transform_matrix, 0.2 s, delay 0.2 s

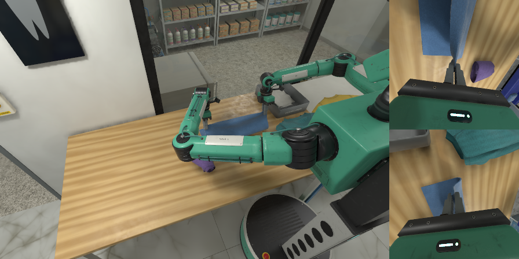R 543 19 115, -27 -1 -96, -96 -1 27, 6. L 544 407 116, -26 -1 -96, -96 -1 26, 4. Base. Camera -215 689 990, 64 -18 -74, -30 -95 -2
right matrix: 0.009 -0.962 -0.274 0.543 -1.000 -0.007 -0.008 0.019 0.006 0.274 -0.962 0.115; gripper: 0.006
left matrix: 0.008 -0.965 -0.263 0.544 -1.000 -0.006 -0.007 0.407 0.005 0.263 -0.965 0.116; gripper: 0.004
base: 0.000 0.000 0.000

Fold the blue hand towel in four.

right matrix: 0.009 -0.924 -0.382 0.567 -1.000 -0.006 -0.009 0.020 0.006 0.382 -0.924 0.097; gripper: 0.007
left matrix: 0.007 -0.927 -0.376 0.565 -1.000 -0.006 -0.004 0.406 0.002 0.376 -0.927 0.097; gripper: 0.000
